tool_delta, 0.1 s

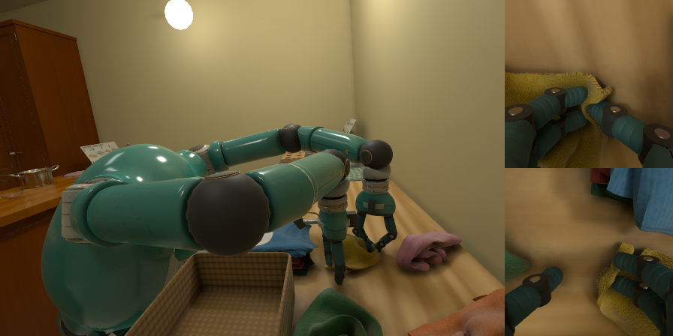R 144 350 552, 1 100 9, 13 -9 99, 44, tips 0 -32 146, 12 30 147, -12 28 146. L 268 359 645, -5 100 2, 81 5 -58, 0, tips 0 8 145, 12 -9 146, -12 -8 145. Base. Camera 1156, -2 18 98, 99 12 0

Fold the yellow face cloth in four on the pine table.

R500500498500500500501t500500500i500501501m500501500 L501500503t500471482i500523488m500519490 B500500500
